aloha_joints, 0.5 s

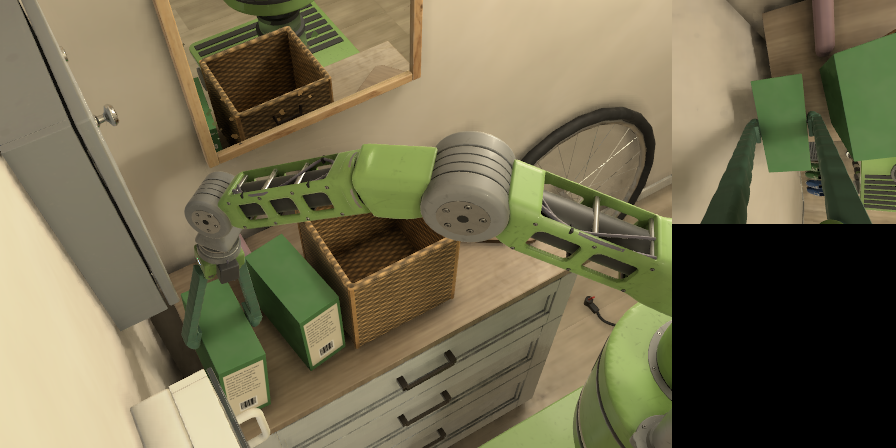R joints -47 62 53 9 57 43, 581 612 194, 0 19 -98, 0 -98 -19, 95. Torso joints 112. Camera -107 649 1307, 56 -23 -80, -47 -88 -8
[-0.823, 1.085, 0.917, 0.155, 1.002, 0.750, 0.68, 0.112]

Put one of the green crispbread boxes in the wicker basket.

[-0.827, 1.088, 0.882, 0.121, 1.063, 0.777, 0.68, 0.112]
